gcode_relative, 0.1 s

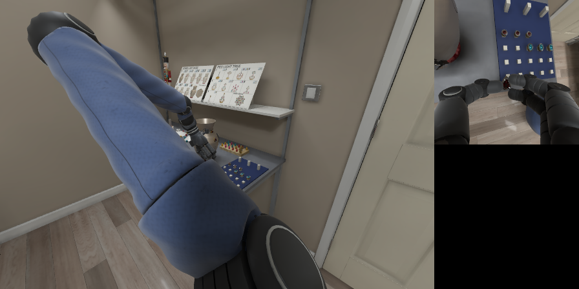R 379 -872 846, -39 -16 -90, -79 56 24, 9, tips 0 -18 159, 15 12 160, -15 14 160. Base. Head -72 22. Camera 83 -94 1284, 28 -88 -39, -95 -31 0

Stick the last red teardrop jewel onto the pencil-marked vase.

G91 G1 X21.7 Y-0.3 Z10.1 A-3.7 B3.5 C-1.2 S0.0
